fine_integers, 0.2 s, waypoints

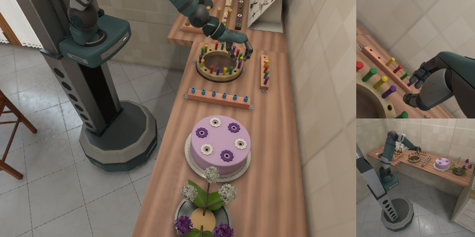R 698 157 973, 36 4 -93, 90 26 35, 22, tips 15 28 124, 21 66 125, 4 65 126. Base. Camera 804 -607 1537, -27 53 -80, 89 45 0
69787,15680,97270,17301,22688,3641,2230,1509,2832,12393,2138,6587,12496,438,6537,12551,0,0,0

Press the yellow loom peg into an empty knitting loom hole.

71216,17626,97106,15632,23439,2353,2214,1537,2844,12370,2141,6578,12498,430,6580,12514,7,0,-1
